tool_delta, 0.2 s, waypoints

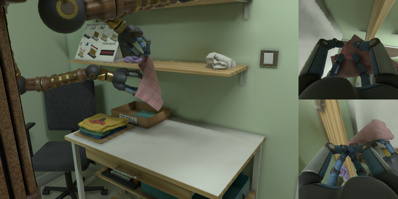R -23 138 1331, 60 71 38, -80 50 32, 3, tips 0 -13 177, 12 2 176, 0 10 175, -9 -1 174. L -38 309 1365, 94 31 15, 10 -67 74, 47, tips 0 33 179, 33 0 179, 0 -33 179, -33 0 179. Base. Camera 617, -1 28 96, 100 4 0

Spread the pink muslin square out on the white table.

R500500500500500500497t500507496i490498495m500492494r508502495 L500500500500500500501t500500501i500500500m500500500r500500500 B500500500
